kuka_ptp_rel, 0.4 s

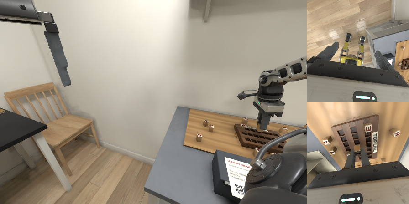R joints 19 133 -68 88 -51 63 -75, 123 -675 97, -15 -9 -98, 51 -86 0, 17. L joints 128 10 -76 77 -55 115 -100, 341 5 356, 0 0 -100, 0 -100 0, 110. Torso joints 312. Base. Camera 112 -57 397, 71 -56 -43, -62 -78 0

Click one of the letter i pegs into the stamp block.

R: PTP_REL {A1 -0.21, A2 -0.19, A3 -0.11, A4 0.37, A5 -0.16, A6 -0.42, A7 0.72}
R: GRIP(8.9)
